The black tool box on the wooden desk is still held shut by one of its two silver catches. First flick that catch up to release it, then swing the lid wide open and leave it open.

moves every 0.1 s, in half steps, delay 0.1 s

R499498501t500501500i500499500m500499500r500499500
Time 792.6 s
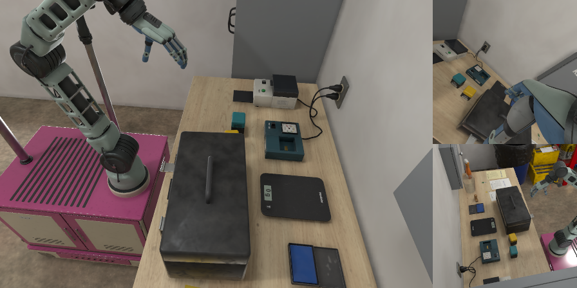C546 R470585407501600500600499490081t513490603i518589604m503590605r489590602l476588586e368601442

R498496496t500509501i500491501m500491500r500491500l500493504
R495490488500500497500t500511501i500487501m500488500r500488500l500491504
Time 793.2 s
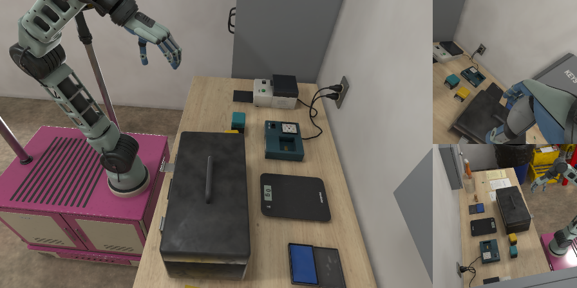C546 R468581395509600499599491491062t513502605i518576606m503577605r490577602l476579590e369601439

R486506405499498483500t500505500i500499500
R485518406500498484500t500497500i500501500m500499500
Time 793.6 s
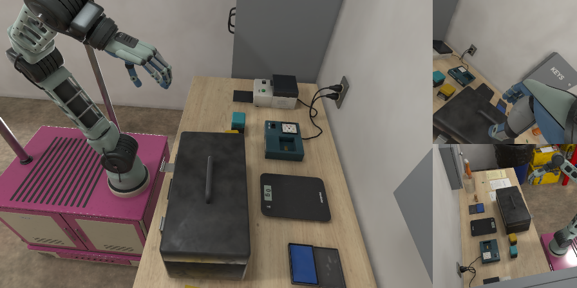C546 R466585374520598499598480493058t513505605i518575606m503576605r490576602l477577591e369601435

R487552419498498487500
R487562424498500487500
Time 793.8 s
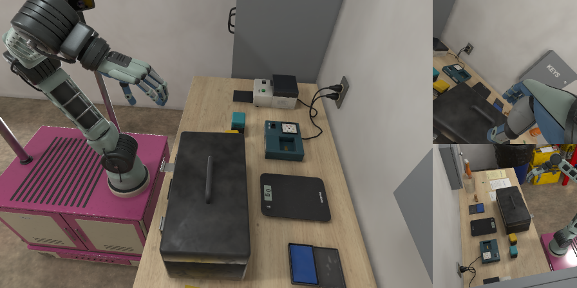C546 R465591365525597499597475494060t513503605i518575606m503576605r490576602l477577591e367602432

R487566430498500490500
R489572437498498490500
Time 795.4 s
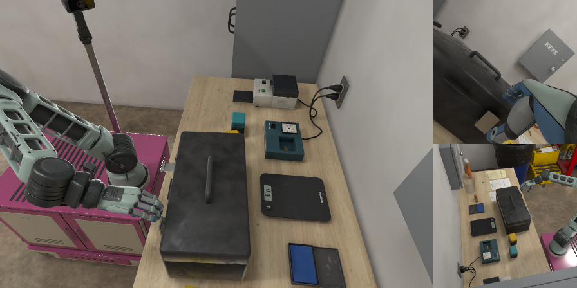C546 R461647334542591499591458497060t513503605i518575606m503576605r490576602l477577591e348615411

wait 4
R499496504
hold
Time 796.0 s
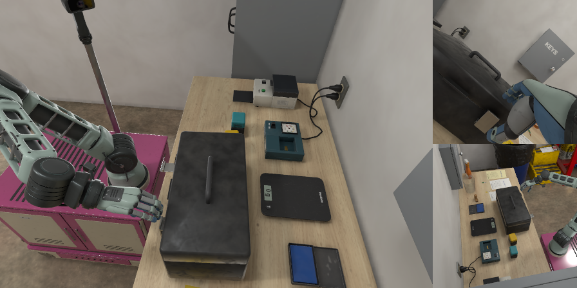C546 R461647334542591499591458497060t513503605i518575606m503576605r490576602l477577591e348615411

R499496504
hold
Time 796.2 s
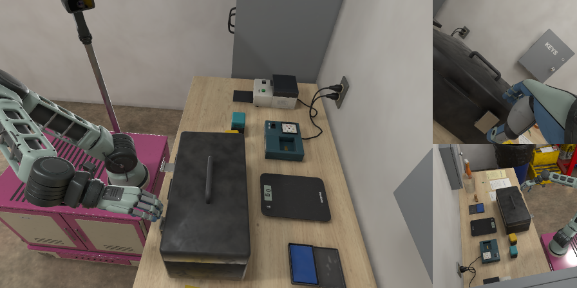C546 R461646335542591499591458497060t513503605i518575606m503576605r490576602l477577591e348615411

hold
R494502500498500493500
R490508496498500485500
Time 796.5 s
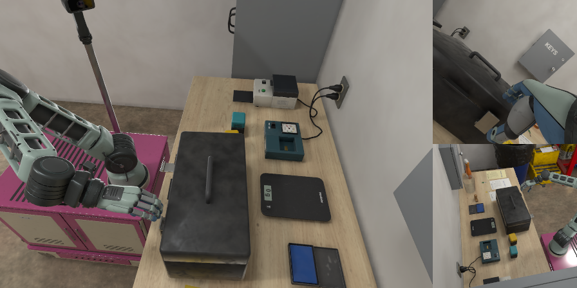C546 R461647335544590498590456497060t513503605i518575606m503576605r490576602l477577591e346616410

R490518494500502476500
R493524493500502470500
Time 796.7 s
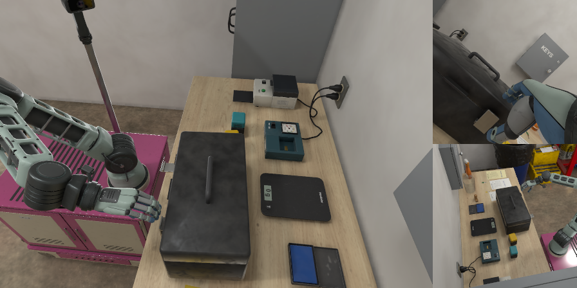C546 R460648334551586498586448496060t513503605i518575606m503576605r490576602l477577591e340621407

R497532495497500468500
R505538497497500468500
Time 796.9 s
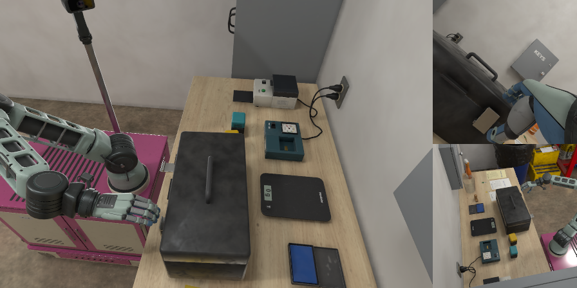C546 R460652333561579497579439497060t513503605i518575606m503576605r490576602l477577591e331630400

R511542499498500475500
R511540502499500486500
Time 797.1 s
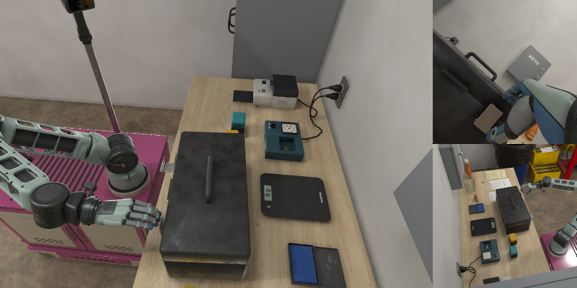C546 R462657332569572497572431497060t513503605i518575606m503576605r490576602l477577591e325641392

R509532502
R504528501
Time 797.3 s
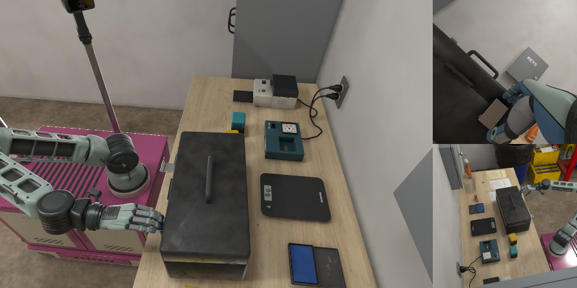C546 R463660333571571497571429497060t513503605i518575606m503576605r490576602l477577591e324645389

R500522500
R497516503
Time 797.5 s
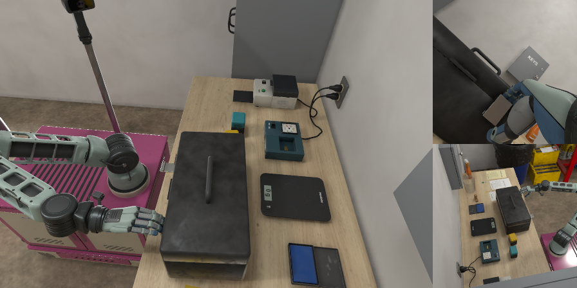C546 R463663332571571497571429497062t513503605i518578605m503577605r490576602l477577591e323647388

R495508503500500500500
R492504503i500496500m500497500
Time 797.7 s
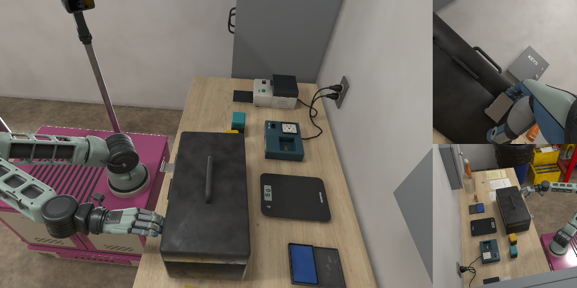C546 R463664332571570496570429497065t513503605i518581605m503579605r490576602l477577591e322648387

R487500502i500493501m500495500
R482498502i500491501m500494500
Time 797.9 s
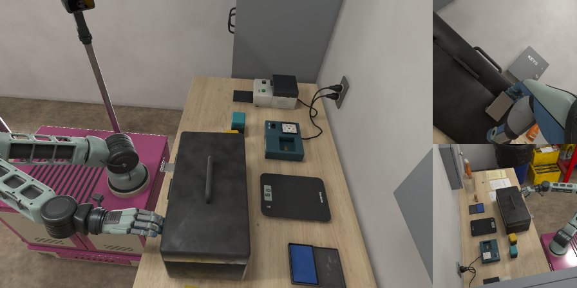C546 R462664332571570497570429497064t513503605i518580605m503579605r490576602l477577591e322648388

R475500504500500500500m500494500
R470504503500500497500i500494500
